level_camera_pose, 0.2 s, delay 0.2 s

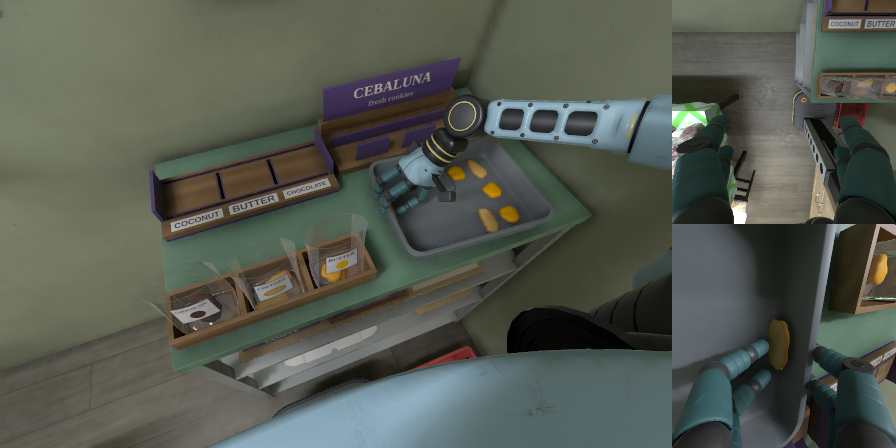R 114 526 391, -49 86 -14, -80 -50 -32, 32, tips 19 -23 131, 19 25 131, -19 23 131, -19 -23 131. L -394 196 81, 0 100 0, 94 0 34, 112, tips 19 66 131, 19 -66 131, -19 -66 131, -19 66 131. Base. Head -20 57. Camera 1417, 0 84 54, 100 0 0
R528632348451586486420450468032t500500500i500500500m500500500r500500500 L401549270500600500594500534112t500500500i500500500m500500500r500500500 B500500500 E500500

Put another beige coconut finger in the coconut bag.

R529632348451586486420450468025t500506500i500499500m500495500r500505500
